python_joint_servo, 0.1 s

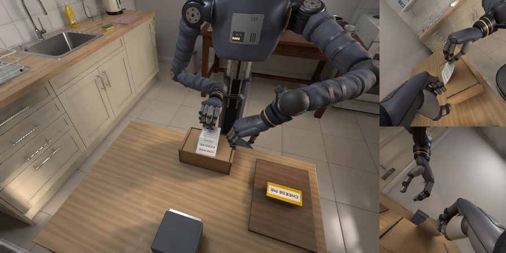R joints -4 20 -51 119 -76 -59 78, 460 -72 150, 81 -5 -58, 58 -3 82, 0, tips 15 41 123, 22 51 125, 4 52 125, -13 47 120, -27 49 109. L joints 71 34 -78 89 97 -60 -40, 529 46 164, 0 0 -100, -4 100 0, 30, tips 15 -24 124, 21 -69 125, 4 -70 125, -12 -70 122, -27 -72 109. Torso joints 793. Camera 1024 -12 680, -70 -18 -69, -24 97 -1
right.servo_j([-0.066, 0.355, -0.895, 2.084, -1.323, -1.034, 1.365])
right.gripper.move(0.000)
right.move_thumb(0.015, 0.041, 0.123)
right.move_index(0.022, 0.051, 0.125)
right.move_middle(0.004, 0.052, 0.125)
right.move_ring(-0.013, 0.047, 0.120)
right.move_little(-0.027, 0.049, 0.109)
left.servo_j([1.231, 0.585, -1.367, 1.556, 1.685, -1.050, -0.692])
left.gripper.move(0.030)
left.move_thumb(0.015, -0.024, 0.124)
left.move_index(0.021, -0.069, 0.125)
left.move_middle(0.004, -0.070, 0.125)
left.move_ring(-0.012, -0.070, 0.122)
left.move_little(-0.027, -0.072, 0.109)
torso.move(0.793)

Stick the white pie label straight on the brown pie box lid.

right.servo_j([-0.084, 0.359, -0.905, 2.062, -1.361, -1.035, 1.408])
right.move_thumb(0.016, 0.056, 0.117)
right.move_index(0.020, 0.040, 0.121)
right.move_middle(0.005, 0.047, 0.123)
right.move_little(-0.028, 0.049, 0.109)
left.servo_j([1.222, 0.498, -1.372, 1.494, 1.677, -1.057, -0.724])
left.move_little(-0.027, -0.073, 0.109)
